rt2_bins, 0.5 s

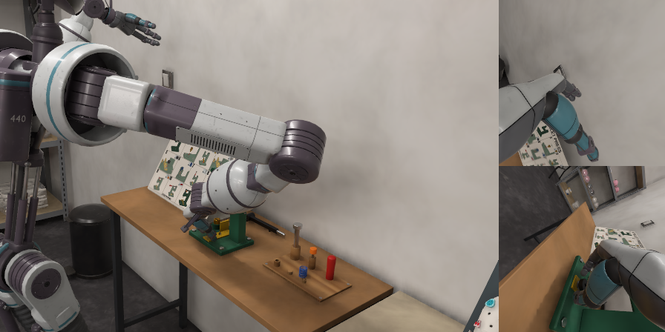R 477 -178 47, 52 -10 -85, 28 96 6, 24, tips 21 26 153, 22 88 155, 9 54 92. L 755 337 645, 48 -84 -27, -71 -55 44, 119, tips 21 14 152, 30 -130 154, 6 -130 154. Base. Camera -735 -1159 837, 78 53 -33, 58 -82 5

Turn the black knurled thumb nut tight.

0 151 142 128 128 128 128 206 128 128 128 128 126 128 128 128 128 128 128 128 128 128 128 0 128 128 128 128 128 128 128 128 128 128 128 128
